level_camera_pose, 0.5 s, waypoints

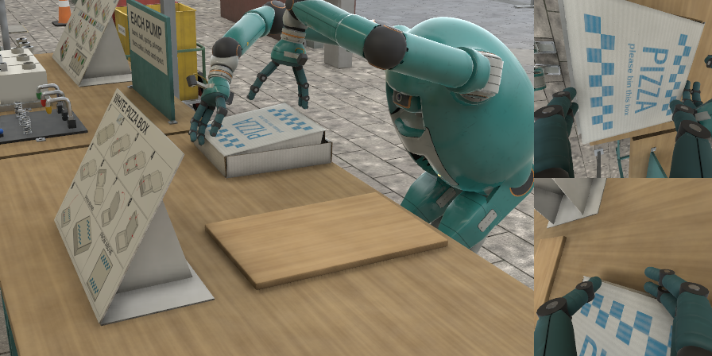R -150 570 1713, -20 73 -66, -57 46 68, 59, tips 0 -39 145, 12 38 146, -12 37 146. L 28 509 1816, -22 97 -8, -90 -24 -37, 126, tips 0 75 145, 12 -72 148, -12 -72 148. Base. Camera 647, 0 37 93, 100 0 0
R463643678480573434443546568059t500500500i500500500m500500500 L507627704478597492410476463126t500500500i500500500m500500500 B500500500

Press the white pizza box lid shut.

R463642678480573434443546568059m500500501 L504638702478597491410476463126i500498499m500499500
